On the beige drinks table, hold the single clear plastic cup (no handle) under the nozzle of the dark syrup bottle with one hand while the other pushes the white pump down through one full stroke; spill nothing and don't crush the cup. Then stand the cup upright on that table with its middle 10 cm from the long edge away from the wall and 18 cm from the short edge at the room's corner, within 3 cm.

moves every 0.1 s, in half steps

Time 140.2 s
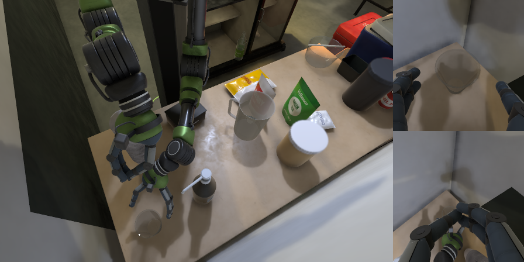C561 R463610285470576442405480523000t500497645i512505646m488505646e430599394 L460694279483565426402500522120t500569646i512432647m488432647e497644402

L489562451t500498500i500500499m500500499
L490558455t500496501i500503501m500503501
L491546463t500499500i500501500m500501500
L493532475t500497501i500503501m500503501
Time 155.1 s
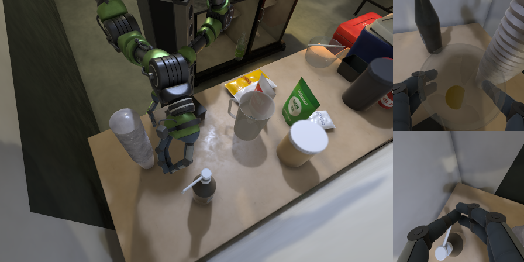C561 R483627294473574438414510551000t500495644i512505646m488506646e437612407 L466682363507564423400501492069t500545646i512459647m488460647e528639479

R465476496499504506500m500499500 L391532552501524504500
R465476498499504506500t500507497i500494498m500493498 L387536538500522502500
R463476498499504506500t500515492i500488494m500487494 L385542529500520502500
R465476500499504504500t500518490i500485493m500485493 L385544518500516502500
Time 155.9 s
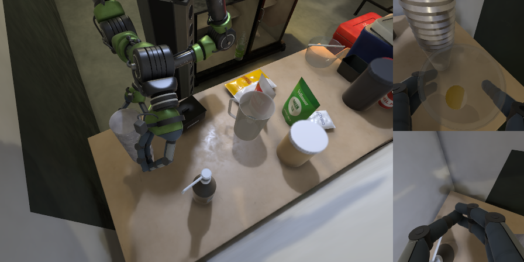C561 R471619293466572440416505554000t500497643i512504646m488504645e435612405 L428697370490564423401499512069t500545646i512459647m488460647e525647453

R476482500499502504500t500497501 L420546494502504500500
R480486502498502502500m500501500 L438536495502504498500
R486488502498502502500t500499500 L455528496
L473524499
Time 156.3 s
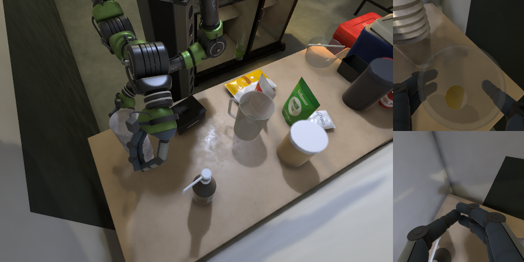C561 R468617292463571440417504555000t500495644i512505646m488506646e434612405 L417704369489564424401500514069t500545646i512459647m488460647e516650447

R496496503t500507496i500494497m500494497 L488524502
Rt500515492i500488494m500488494 L494520503
Rt500515491i500487494m500487494 L499516504
Rt500508496i500494497m500493497 L498508502
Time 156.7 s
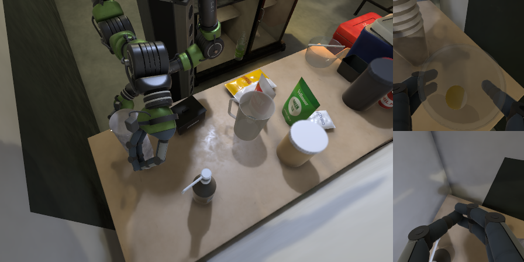C561 R467617292463571440417504556000t500498642i512503645m488503645e434612405 L415708369489564424401500515069t500545646i512459647m488460647e514650446

Rt500500501i500499500m500499500
Rt500496502i500503501m500502501
Rm500502501
hold
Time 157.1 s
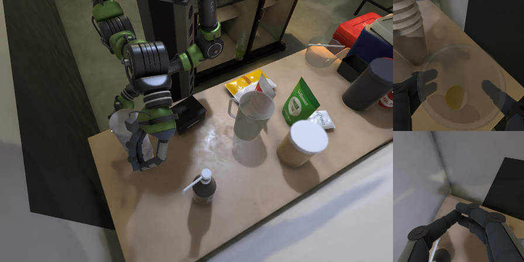C561 R467617292463571440417504556000t500496643i512505646m488505646e434612405 L415708369489564424401500515069t500545646i512459647m488460647e514650446

hold
Lt500498500i500502500m500502500
Ri500499500 Lt500501500i500501500m500500501
Lt500502500i500498500m500498500
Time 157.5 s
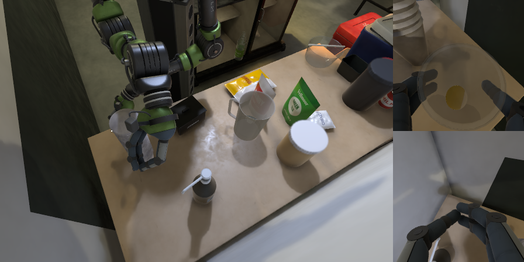C561 R467617292463571440417504556000t500495644i512505646m488505646e434612405 L415708369489564424401500515069t500545646i512459647m488460647e514650446

Rt500507496i500493497m500494497 Lt500503500i500497500m500497500
Rt500515492i500488494m500488494 Lt500504500i500495500m500496500
Rt500516492i500487494m500487494 Lt500508500i500490500m500490500
Rt500508496i500493497m500493497 Lt500515500i500483500m500483500
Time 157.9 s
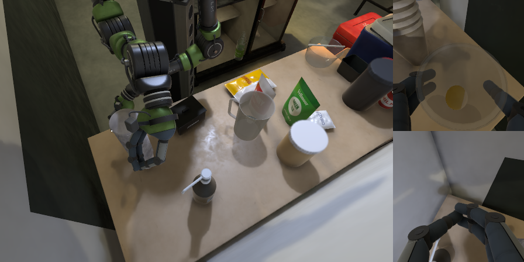C561 R467617292463571440417504556000t500498642i512503645m488503645e434612405 L415708369489564424401500515079t500550646i512454647m488455647e514650446

Rt500500501i500499500m500499500 Lt500521500i500477500m500481500
Rt500496502i500502501m500502501 Lt500521500i500477500m500477500
Lm500484499
Li500493499m500490499
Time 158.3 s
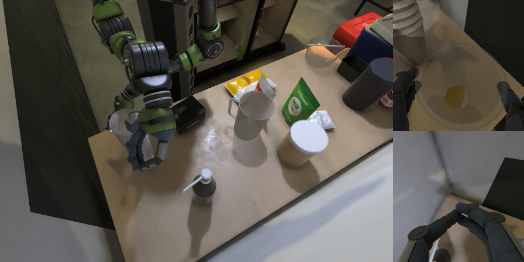C561 R467617292463571440417504556000t500496643i512504646m488504646e434612405 L415708369489564424401500515124t500572646i512430647m488432648e514650446

hold
hold
hold
hold
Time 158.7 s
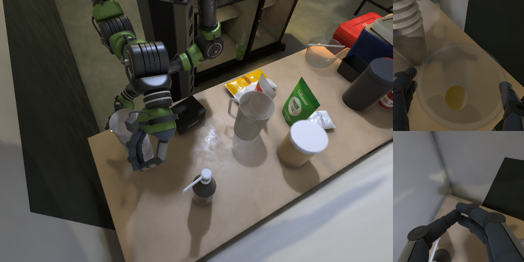C561 R467617292463571440417504556000t500495644i512505646m488505646e434612405 L415708369489564424401500515126t500576646i512426646m488426647e514650446

Rt500500501
Ri500499500m500499500 L499494506
L500486514
L503472526
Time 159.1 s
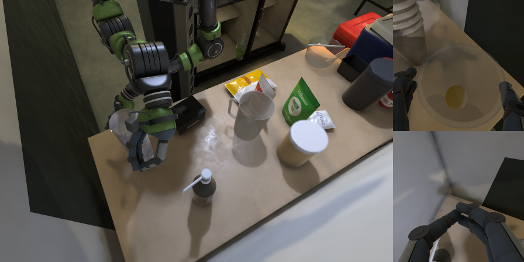C561 R467617292463571440417504556000t500496644i512505646m488505646e434612405 L415707369489564424401500515126t500576646i512426646m488426647e514650446

L505460538
L504444548
L506434558
Rt500501500 L507428562
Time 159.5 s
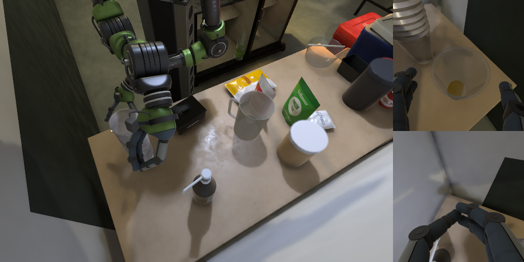C561 R467617292463571440417504556000t500496644i512505647m488505646e434612405 L416699377489564424401500515126t500576646i512426646m488426647e520649446

L509430561
L508436554
L506448546
L504462534
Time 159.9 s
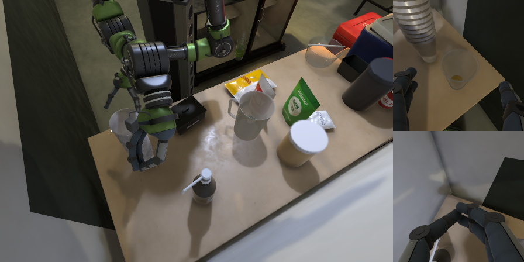C561 R467617292463571440417504556000t500496644i512505647m488505646e434612405 L418688386489564424401500515126t500576646i512426646m488426647e525648445

hold
L499492508
hold
hold
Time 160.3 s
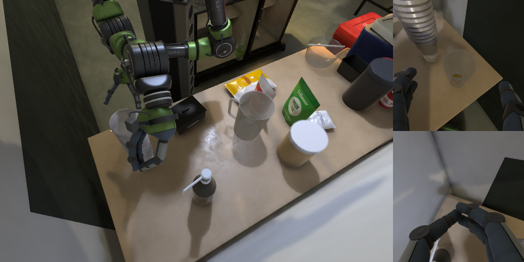C561 R467617292463571440417504556000t500496644i512505647m488505646e434612405 L418685388489564424401500515126t500576646i512426646m488426647e526648444

hold
hold
L495498505
hold
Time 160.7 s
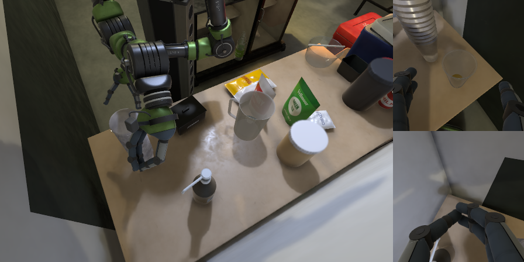C561 R467617292463571440417504556000t500496644i512505647m488505646e434612405 L418685388489564424401500515126t500576646i512426646m488426647e526648444

L495498505
hold
hold
hold
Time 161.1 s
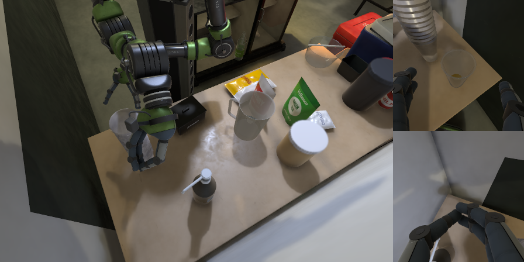C561 R467617292463571440417504556000t500496644i512505647m488505646e434612405 L417685389489564424401500515126t500576646i512426646m488426647e526648444

hold
hold
hold
hold
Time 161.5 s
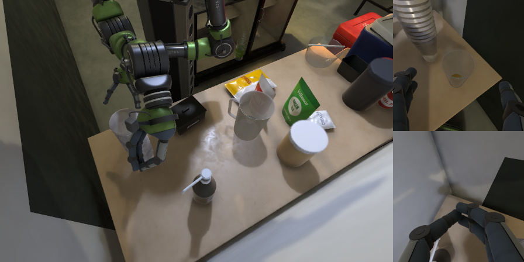C561 R467617292463571440417504556000t500496644i512505647m488505646e434612405 L417685389489564424401500515126t500576646i512426646m488426647e526648444

hold
hold
hold
hold
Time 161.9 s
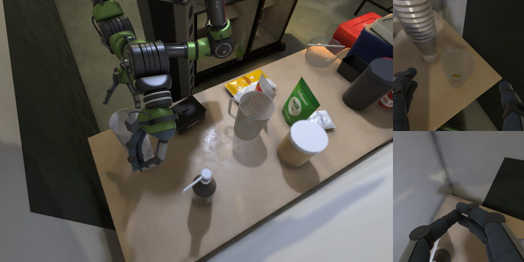C561 R467617292463571440417504556000t500496644i512505647m488505646e434612405 L417685389489564424401500515126t500576646i512426646m488426647e526648444

hold
hold
hold
hold
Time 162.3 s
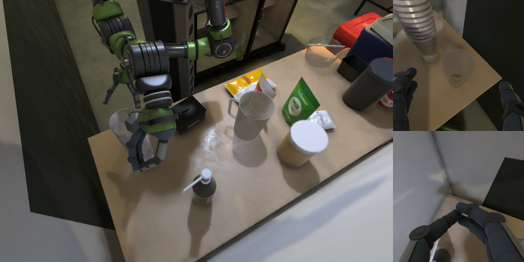C561 R467617292463571440417504556000t500496644i512505647m488505646e434612405 L417685389489564424401500515126t500576646i512426646m488426647e526648444

done
